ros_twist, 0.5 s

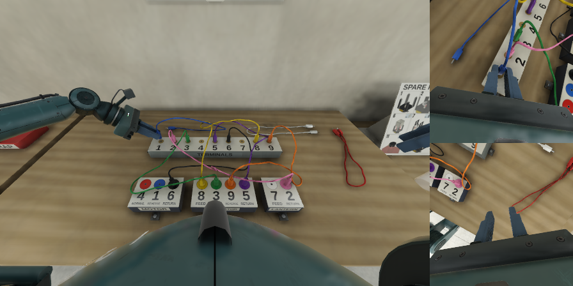R 326 -413 216, 27 23 -93, 66 -75 0, 30. L 499 215 80, 18 -67 -72, -97 -25 0, 14. Base. Head 0 46. Camera 110 0 432, 70 0 -72, 0 -100 0

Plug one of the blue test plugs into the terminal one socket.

right_twist: {linear: {x: 0.000, y: 0.000, z: 0.000}, angular: {x: 0.00, y: 0.00, z: 0.00}}
right_gripper: {position: 0.030}
left_twist: {linear: {x: -0.001, y: 0.001, z: -0.029}, angular: {x: 0.00, y: 0.00, z: 0.00}}
left_gripper: {position: 0.000}
cmd_vel: {linear: {x: 0.000, y: 0.000}, angular: {z: 0.000}}
head: {pan: 0.00, tilt: 0.00}
